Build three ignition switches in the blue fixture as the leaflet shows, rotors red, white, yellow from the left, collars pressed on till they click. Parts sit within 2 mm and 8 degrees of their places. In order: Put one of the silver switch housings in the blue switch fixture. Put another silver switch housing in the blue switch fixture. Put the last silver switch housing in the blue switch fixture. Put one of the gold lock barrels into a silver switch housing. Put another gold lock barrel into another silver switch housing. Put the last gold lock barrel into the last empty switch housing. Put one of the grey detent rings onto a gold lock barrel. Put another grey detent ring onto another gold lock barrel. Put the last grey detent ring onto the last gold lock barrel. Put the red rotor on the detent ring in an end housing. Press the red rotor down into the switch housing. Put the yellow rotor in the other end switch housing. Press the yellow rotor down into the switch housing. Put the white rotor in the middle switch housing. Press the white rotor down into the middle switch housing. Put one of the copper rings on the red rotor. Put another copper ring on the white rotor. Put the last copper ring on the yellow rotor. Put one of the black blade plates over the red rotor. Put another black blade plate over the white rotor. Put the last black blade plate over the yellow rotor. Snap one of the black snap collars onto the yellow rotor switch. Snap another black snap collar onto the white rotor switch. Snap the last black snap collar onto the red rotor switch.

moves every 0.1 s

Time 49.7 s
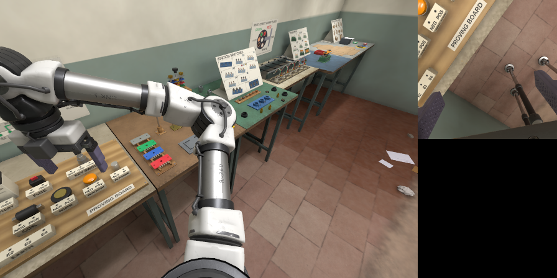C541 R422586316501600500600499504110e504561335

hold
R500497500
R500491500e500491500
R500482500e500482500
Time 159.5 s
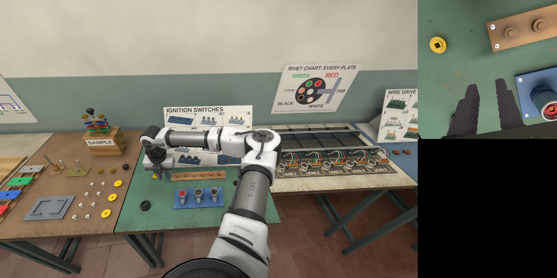C541 R453657360501600500600499504021e537581330

R457499536500486501500
R464500531501488500500
R473500523501490500500
R486500513
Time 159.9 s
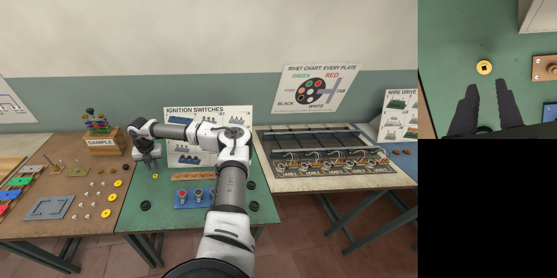C541 R438656373500600500598500522021e520582335

R495500505
hold
hold
R501515500500494500500
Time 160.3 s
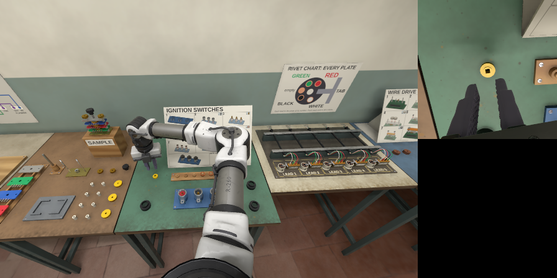C541 R437657373500600500597500523021e518583335

R501529500500488500500
R500535500500487500500
R500529501500490500500
R500520500500494500500
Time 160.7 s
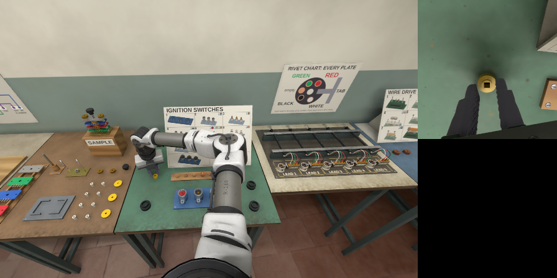C541 R437669373500600500592500538021e517588335

R500512500
R500506500
R500503500
hold
R500503500500500500487
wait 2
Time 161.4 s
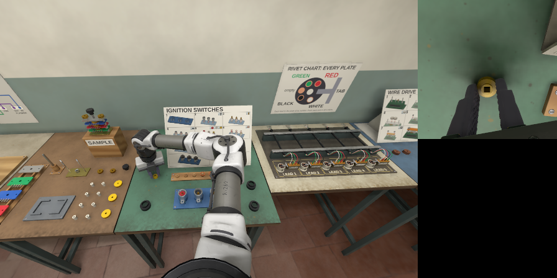C541 R437671374500600500592500539021e516590336

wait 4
R500503500500500500495
hold
hold
R500497500
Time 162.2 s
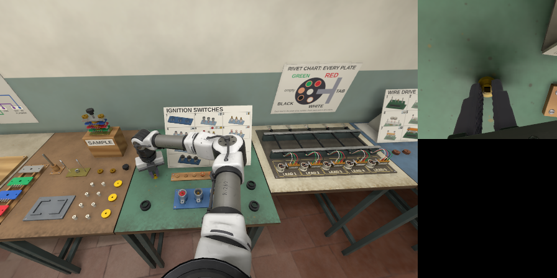C541 R437671374500600500592500539012e516590336

R501489500
R502477500
R506468497500501500500
R519465492
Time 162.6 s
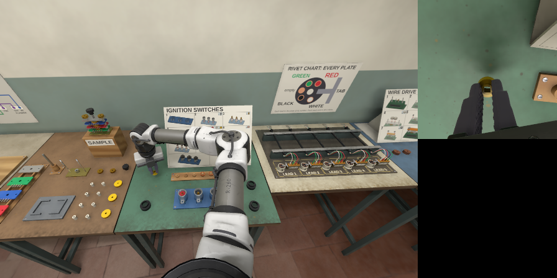C541 R439661373500600500592500539012e519586335

R534469488500501500500
R546480484500502500500e549490485
R551491481499502500500e551496481
R554499480499502500500
